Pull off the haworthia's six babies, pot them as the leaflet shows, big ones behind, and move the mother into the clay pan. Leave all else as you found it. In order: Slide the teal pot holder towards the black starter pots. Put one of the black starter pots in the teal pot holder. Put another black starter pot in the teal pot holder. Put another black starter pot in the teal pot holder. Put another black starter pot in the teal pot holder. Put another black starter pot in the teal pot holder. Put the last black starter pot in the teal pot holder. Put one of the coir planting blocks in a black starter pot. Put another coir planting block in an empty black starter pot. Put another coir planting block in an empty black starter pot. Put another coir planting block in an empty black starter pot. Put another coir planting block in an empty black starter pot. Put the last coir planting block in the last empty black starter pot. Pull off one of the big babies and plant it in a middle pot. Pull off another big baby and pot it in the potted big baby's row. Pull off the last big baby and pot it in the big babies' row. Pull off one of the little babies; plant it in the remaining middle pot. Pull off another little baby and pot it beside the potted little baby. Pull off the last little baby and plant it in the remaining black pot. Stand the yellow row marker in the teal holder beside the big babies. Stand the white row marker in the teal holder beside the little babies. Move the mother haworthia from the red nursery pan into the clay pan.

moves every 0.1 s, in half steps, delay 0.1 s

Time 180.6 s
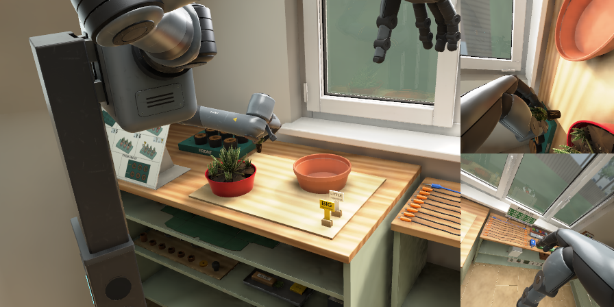C524 R570546436500600500590500544096t517487622i529606623m506607625r482607621e468512388 L513645610455574549426499433019t517477623i525441625m506441624r486457556e431598595

L470506602501496497500e463470537
L467506601501496496500e462472531
L465506601499496498500e465472528
L463506600499496498500e470472524
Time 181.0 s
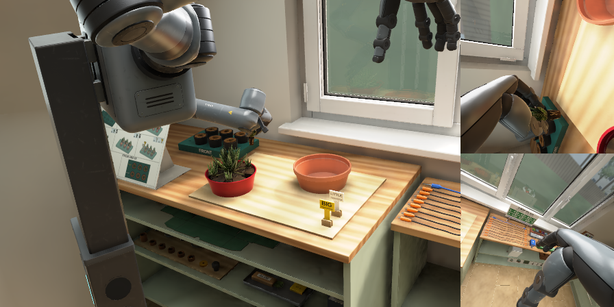C524 R570546436500600500590500544096t517487622i529606623m506607625r482607621e468512388 L506647635454575547428500430019t517477623i525441625m506441624r486457556e422591604

L463504600499496498500e474472523
L463504600500496500500e479474521
L463504600501496502500e485476519
L464502598502496499500e489478518
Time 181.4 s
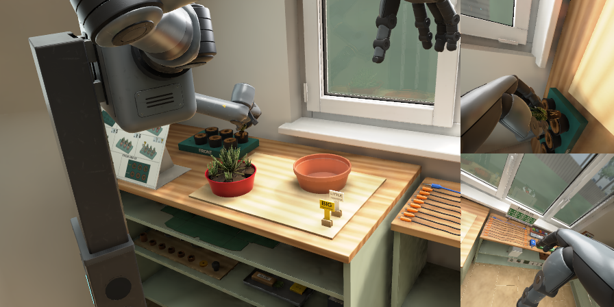C524 R569546436500600500590500544096t517487622i529606623m506607625r482607621e468512388 L498648658452575545431500428019t517477623i525441625m506441624r486457556e417585609

L462500598502496499500e493478517
L462500598
L462500598500498500500
L464502598500498500500
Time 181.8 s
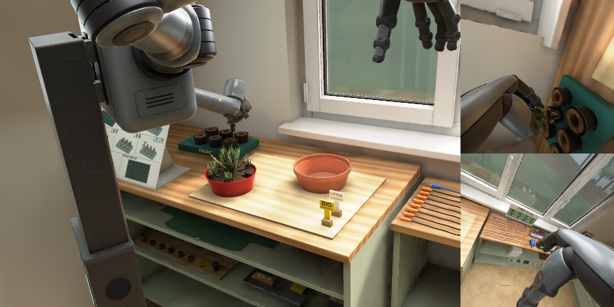C524 R570546436500600500590500544096t517487622i529606623m506607625r482607621e468512388 L491648677451575545433500426019t517477623i525441625m506441624r486457556e416582611

L468504590502498499500
L473510567
L482516543
L492512519
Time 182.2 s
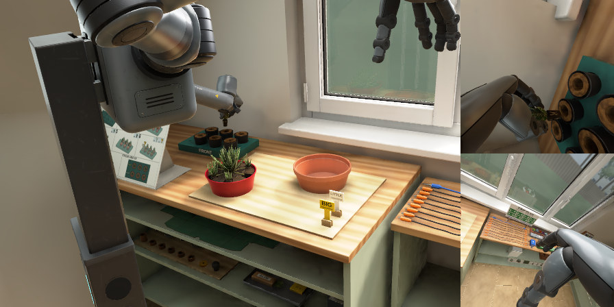C524 R570546436500600500590500544096t517487622i529606623m506607625r482607621e468512388 L483650696450575544434500425019t517477623i525441625m506441624r486457556e419580613

hold
hold
hold
L504510505
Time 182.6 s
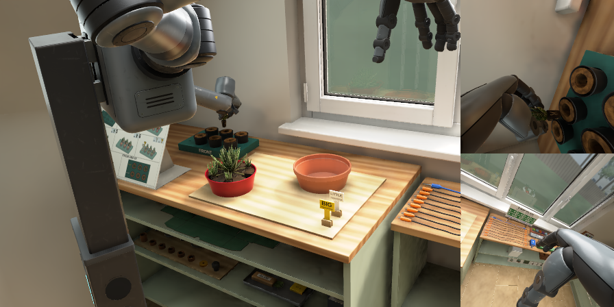C524 R570546436500600500590500544096t517487622i529606623m506607625r482607621e468512388 L482651699450574544434500425019t517477623i525441625m506441624r486457556e421580613

L507524508
L506532506
L503536503
L501536502
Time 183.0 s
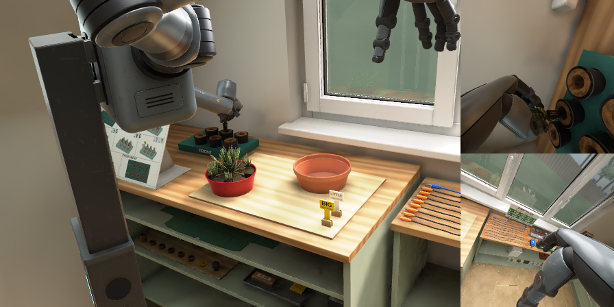C524 R570546436500600500590500544096t517487622i529606623m506607625r482607621e468512388 L483656700450574544434500425019t517477623i525441625m506441624r486457556e425582612

L500536500
L500528500
L500520500
L500510500
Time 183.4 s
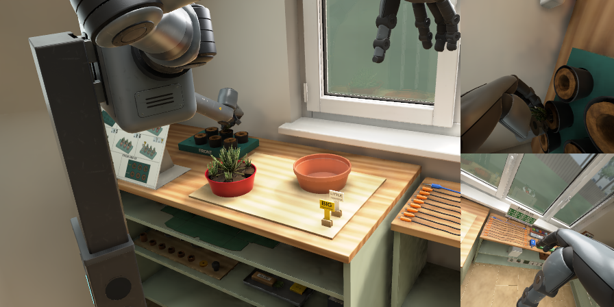C524 R570546436500600500590500544096t517487622i529606623m506607625r482607621e468512388 L483663700450574544434500425019t517477623i525441625m506441624r486457556e430585609

L499506498t500485497i499510497m500507498
hold
hold
L498506501t501489498i500507498m500505498
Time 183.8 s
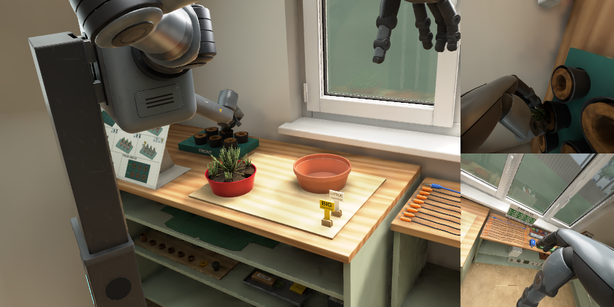C524 R569546435500600500590500544096t517487622i529606623m506607625r482607621e468512388 L483664700450574545434500425018t516476623i524442625m506441625r486457556e431586609

L498506501t501497500i500501500m500502499
Lt501501500i500498500m500500499
Lt501502500i500497500m500499500
Lt501502500i500496501m500498500
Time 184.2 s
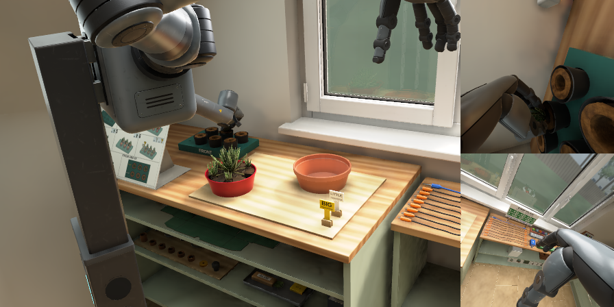C524 R570546435500600500590500544096t517487622i529606623m506607625r482607621e468512388 L483664700450574545433500425018t515477623i524443625m506441625r486457556e431586609

L500502500t500502500i500495501m500497500
L505486494t500505500i501489501m500492500r500501502
L512468490t501509500i502481500m500485500r500501505e479484513
L519448486t501513500i502479499m500481500r500503506
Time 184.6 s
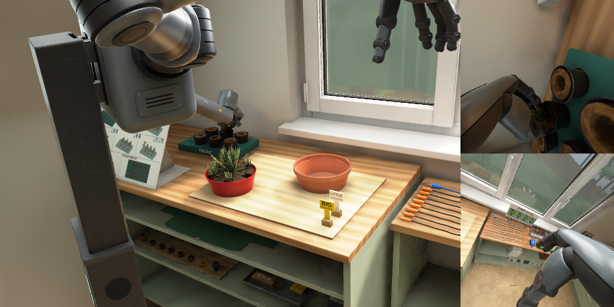C524 R570546436500600500590500544096t517487622i529606623m506607625r482607621e468512388 L484663699450575544433500425026t516480623i525438625m506437625r486458556e430586609

L522440476497502499500t501510500i501485500r500502506
L519440467492508494500t500504500i501493500r500501505
L511444457488514489500t500499500r500500504
L504452448483518486500t500497500
